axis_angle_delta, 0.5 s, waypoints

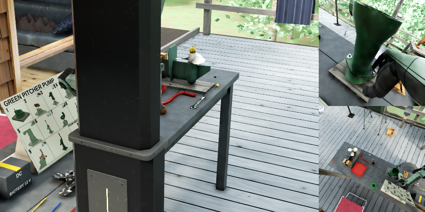R 400 371 874, 24 5 -97, 20 -98 0, 46, tips 19 11 148, 19 100 148, 8 52 89, -13 48 80. Base. Camera -1212 -683 1761, 82 42 -38, 46 -89 1

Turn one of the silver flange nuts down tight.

position: -0.4 1.9 -0.1; gripper: 4.6; thumb: 0.0 0.0 0.0; index: 0.0 0.0 0.0; middle: 0.0 0.0 0.0; ring: 0.0 0.0 0.0
base: 0.0 0.0 0.0
